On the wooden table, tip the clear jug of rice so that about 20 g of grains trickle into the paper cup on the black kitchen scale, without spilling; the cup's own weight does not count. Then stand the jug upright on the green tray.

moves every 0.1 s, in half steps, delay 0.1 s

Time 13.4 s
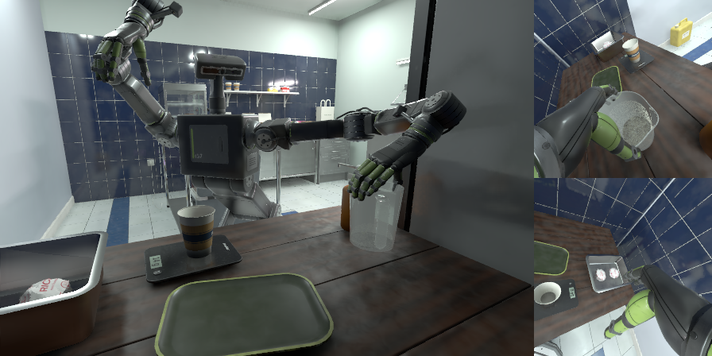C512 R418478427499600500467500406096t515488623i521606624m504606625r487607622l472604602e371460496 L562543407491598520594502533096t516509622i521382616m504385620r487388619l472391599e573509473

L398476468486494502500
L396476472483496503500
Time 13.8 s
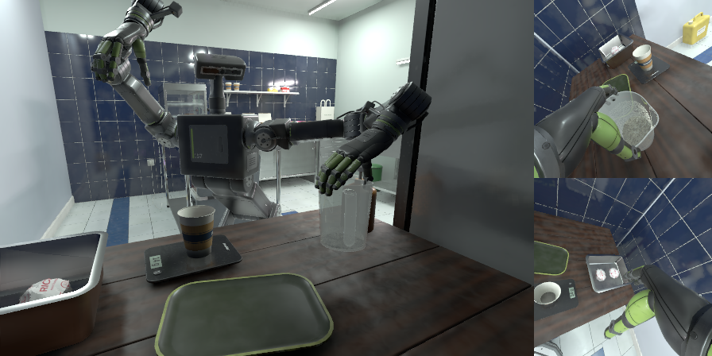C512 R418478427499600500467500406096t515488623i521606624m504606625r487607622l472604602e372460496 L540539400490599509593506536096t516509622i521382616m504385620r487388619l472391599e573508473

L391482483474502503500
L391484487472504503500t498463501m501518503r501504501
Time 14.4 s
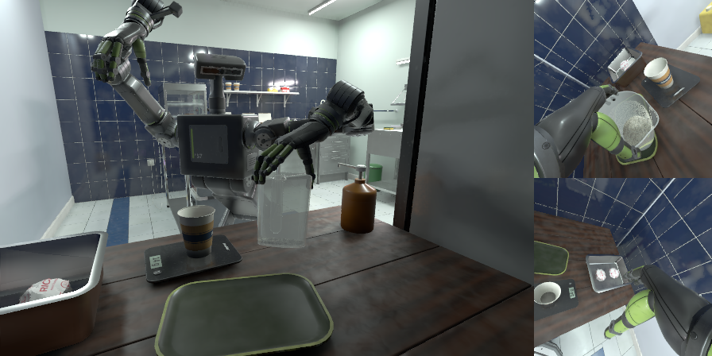C512 R418478427499600501467500406096t515488623i521606624m504606625r487607622l472604602e372460496 L505535395486597481594519528096t515509622i521382616m505385620r488388619l472391599e571502471

L391496493466508506500
L391496493464508507500t499463501m500518503r501503501
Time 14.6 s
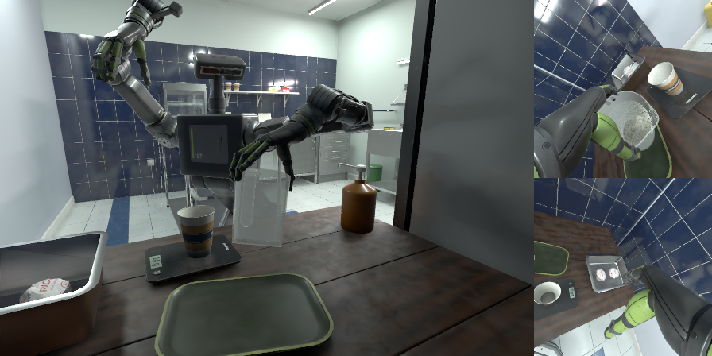C512 R418478427499600500467500406096t515488623i521606624m504606625r487607622l472604602e372460496 L494535394483594471595524522096t515509622i521382616m505385620r487388619l472391599e569498469

L393498492461508508500
L402500492460508510500
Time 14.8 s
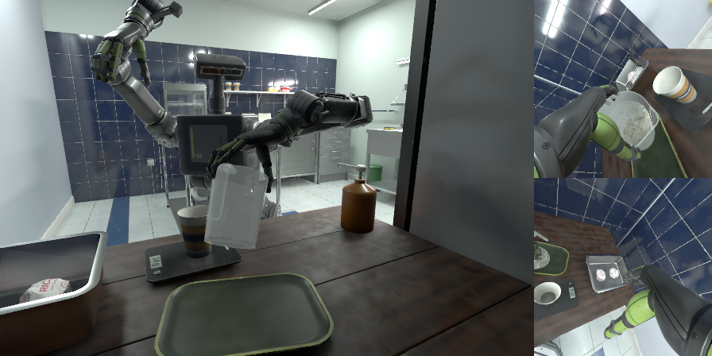C512 R418478427499600501467500406096t515488623i521606624m504606625r487607622l472604602e372460496 L485534393481591462595528518096t515509622i521382616m505385620r487388619l472391599e568496468

L411498496460506510500
L421498503460506510500
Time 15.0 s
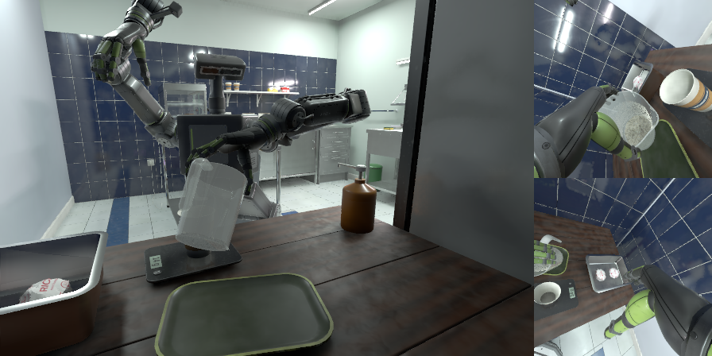C512 R418478427499600501467500406096t515488623i521606624m504606625r487607622l472604602e372460496 L472535391475582448594534509096t515509622i521382616m505385620r488388619l472391599e562490463

L432496513460506510500
L445496519462506511500e431410488
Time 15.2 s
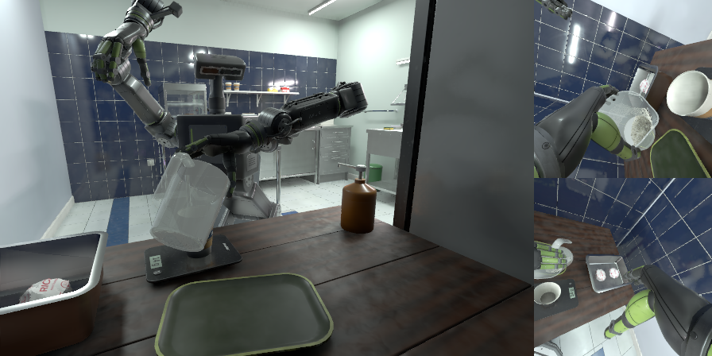C512 R418478427499600501467500406096t515488623i521606624m504606625r487607622l472604602e372460496 L464534391471573438592538502096t515509622i521382616m505385620r488388619l472391599e556481461

L459494523462506511500
L471496524462504511500
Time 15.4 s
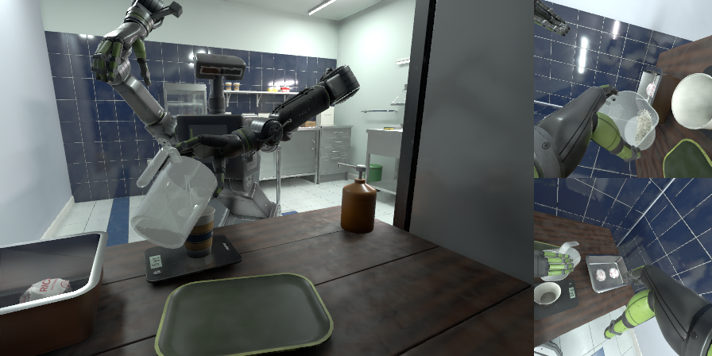C512 R418478427499600500467500406096t515488623i521606624m504606625r487607622l472604602e372459496 L458534393467563430591542495096t515509622i521382616m505385620r488388619l472391599e549474460

L481494526462502511500
L487492527466502511500
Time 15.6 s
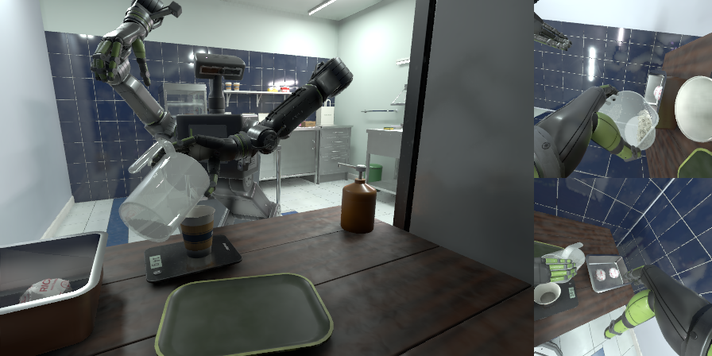C512 R418478427499600501467500406096t515488623i521606624m504606625r487607622l472604602e372460496 L456533395464551422589544488096t516509622i521382616m505385620r488388619l472391599e547473459

L490492526472502507500
L494492523478502505500
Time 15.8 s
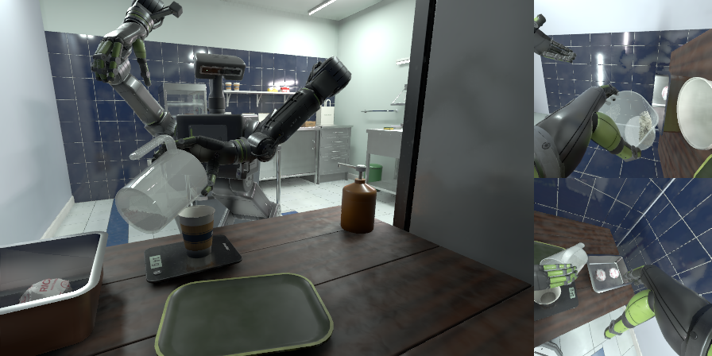C512 R418478427499600501467500406096t515488623i521606624m504606625r487607622l472604602e372460496 L455532398461541417587546482096t516509622i521382616m505385620r488388619l472391599e546474457

L497494516485500504500
L499496511489500504500
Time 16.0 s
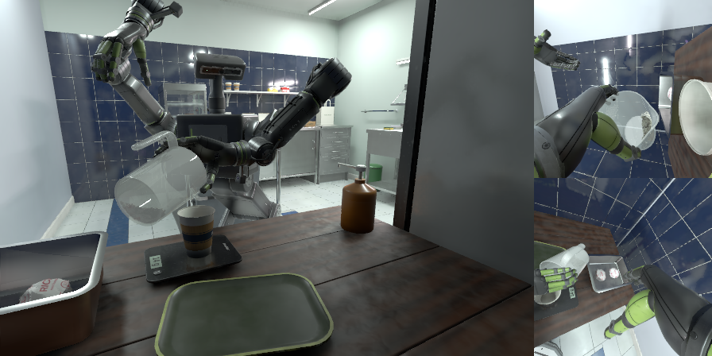C512 R418478427499600501467500406096t515488623i521606624m504606625r487607622l472604602e372460496 L454531400460534415586546478096t516509622i521382616m505385620r488388619l472391599e546475457

L499496506
hold
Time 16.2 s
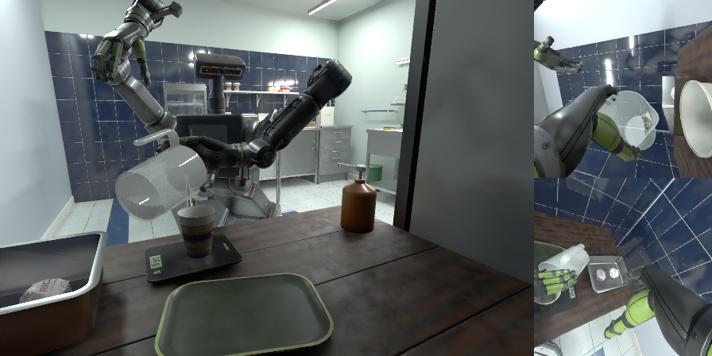C512 R418478427499600500467500406096t515488623i521606624m504606625r487607622l472604602e372460496 L454531400460532414586546477096t516509622i522382616m505385620r488388619l472391599e546475456

hold
hold
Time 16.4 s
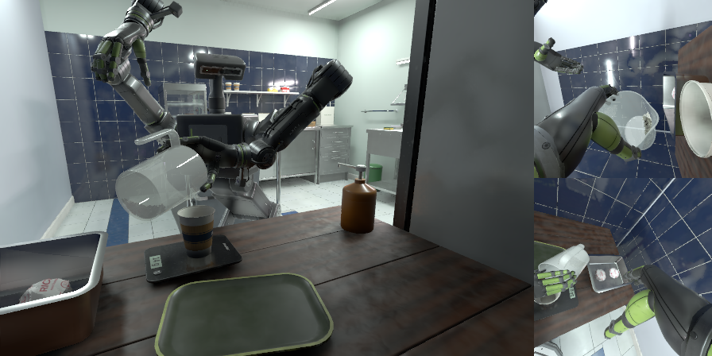C512 R418478427499600501467500406096t515488623i521606624m504606625r487607622l472604602e372460496 L454531401460531414586546477096t516509622i521382616m505385620r488388619l472391599e547475456

Lt500464501i499522507m499518503
L498498504497500501500
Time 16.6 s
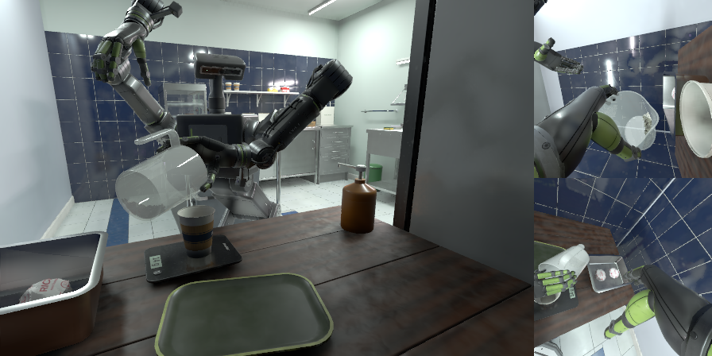C512 R418478427499600501467500406096t515488623i521606624m504606625r487607622l472604602e372460496 L454531401460531414586546477096t516509622i521382616m505385620r488388619l472391599e547475456

hold
hold
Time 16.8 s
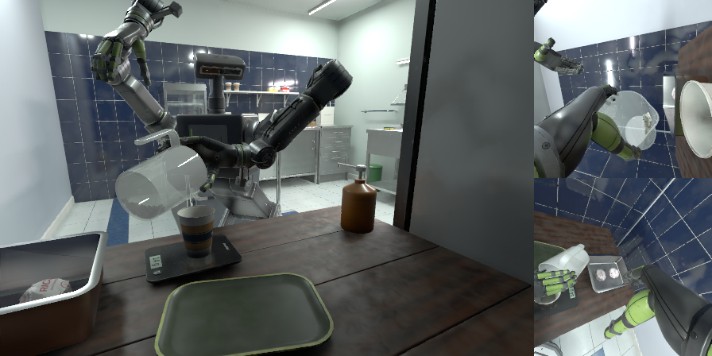C512 R418478427499600500467500406096t515488623i521606624m504606625r487607622l472604602e372460496 L454531401460531414585547477096t517509622i521382616m504385620r488388619l472391599e546476456

hold
hold
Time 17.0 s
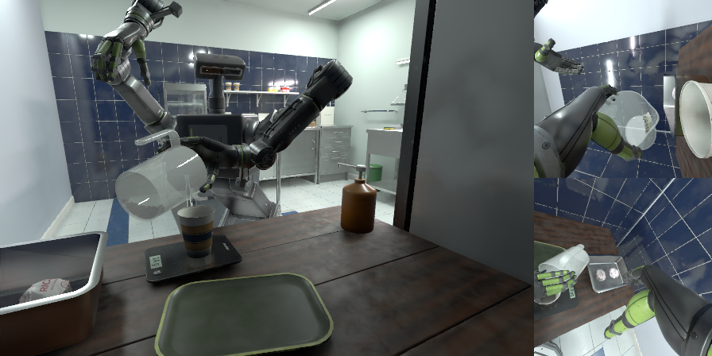C512 R418478427499600501467500406096t515488623i521606624m504606625r487607622l472604602e372460496 L454531401460530414585547477096t517509622i521382616m504385620r488389619l472391599e546476456

L499496502t497464501
hold
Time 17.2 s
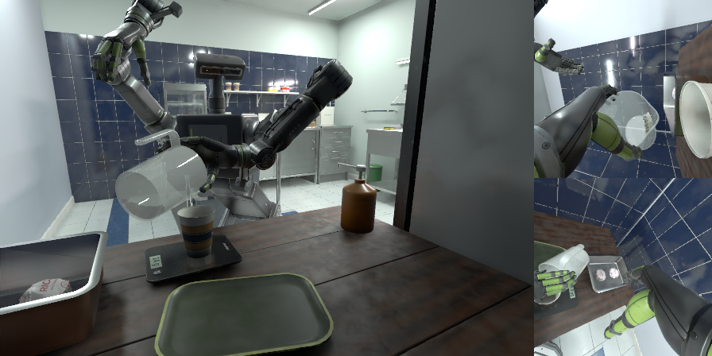C512 R418478427499600501467500406096t515488623i521606624m504606625r487607622l472604602e372460496 L454531401460531414585547477096t517509622i521382616m504385620r488389619l472391599e546476456

hold
L499498506498498499500
